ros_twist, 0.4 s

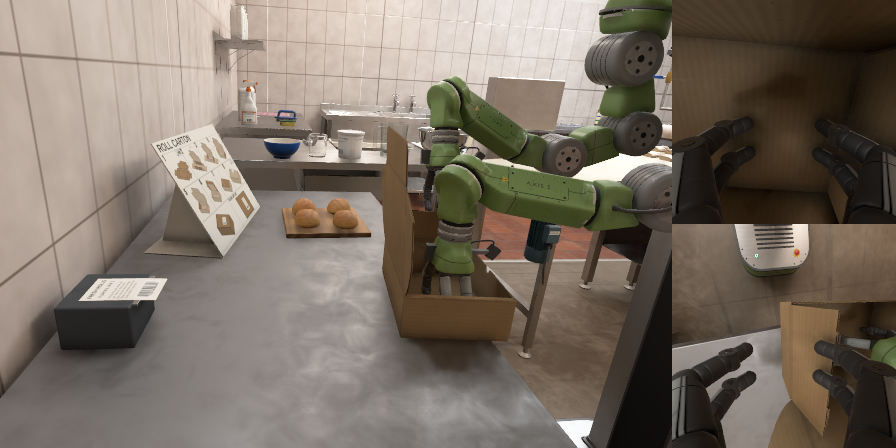R 470 -164 129, 2 22 -97, 11 97 23, 66, tips 18 -41 142, 18 41 143, -18 41 143, -18 -41 143. L 528 46 -7, 1 0 -100, 6 100 0, 66, tips 18 41 142, 18 -41 142, -18 -41 142, -18 41 142. Base. Camera 846 730 404, -14 -93 -33, -99 13 5

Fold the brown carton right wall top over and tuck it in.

right_twist: {linear: {x: 0.009, y: 0.088, z: -0.053}, angular: {x: -0.40, y: 0.05, z: 0.00}}
right_gripper: {position: 0.067}
right_thumb: {thumb_x: 0.000, thumb_y: 0.000, thumb_z: 0.000}
right_index: {index_x: 0.000, index_y: 0.000, index_z: 0.000}
right_middle: {middle_x: 0.000, middle_y: 0.000, middle_z: 0.000}
right_ring: {ring_x: 0.000, ring_y: 0.000, ring_z: 0.000}
left_twist: {linear: {x: 0.000, y: 0.001, z: 0.000}, angular: {x: 0.00, y: 0.00, z: 0.00}}
left_gripper: {position: 0.070}
left_thumb: {thumb_x: 0.000, thumb_y: 0.000, thumb_z: 0.000}
left_index: {index_x: 0.000, index_y: 0.000, index_z: 0.000}
left_middle: {middle_x: 0.000, middle_y: 0.000, middle_z: 0.000}
left_ring: {ring_x: 0.000, ring_y: 0.000, ring_z: 0.000}
cmd_vel: {linear: {x: 0.000, y: 0.000}, angular: {z: 0.000}}
